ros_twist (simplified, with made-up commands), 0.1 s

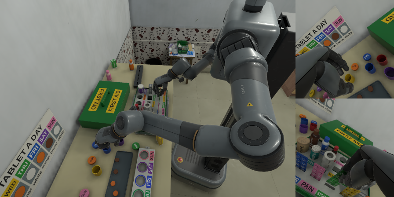R 372 72 119, 2 20 -98, 94 32 8, 0, tips 17 39 124, 24 51 125, 6 53 123, -14 42 56. L 440 500 194, 0 0 -100, -95 -30 0, 29, tips 17 -24 124, 26 -70 125, 6 -69 125, -13 -40 66. Base. Camera 147 749 833, 28 -63 -73, -92 -39 -2

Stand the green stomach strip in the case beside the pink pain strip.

right_twist: {linear: {x: 0.005, y: 0.001, z: -0.020}, angular: {x: -0.07, y: 0.16, z: -0.04}}
right_gripper: {position: 0.000}
right_thumb: {thumb_x: 0.000, thumb_y: 0.000, thumb_z: 0.000}
right_index: {index_x: 0.000, index_y: 0.000, index_z: 0.000}
right_middle: {middle_x: 0.000, middle_y: 0.000, middle_z: 0.000}
right_ring: {ring_x: 0.000, ring_y: 0.000, ring_z: 0.000}
left_twist: {linear: {x: 0.000, y: 0.000, z: 0.000}, angular: {x: 0.00, y: 0.00, z: 0.00}}
left_gripper: {position: 0.029}
left_thumb: {thumb_x: 0.000, thumb_y: 0.000, thumb_z: 0.000}
left_index: {index_x: 0.000, index_y: 0.000, index_z: 0.000}
left_middle: {middle_x: 0.000, middle_y: 0.000, middle_z: 0.000}
left_ring: {ring_x: 0.000, ring_y: 0.000, ring_z: 0.000}
cmd_vel: {linear: {x: 0.000, y: 0.000}, angular: {z: 0.00}}
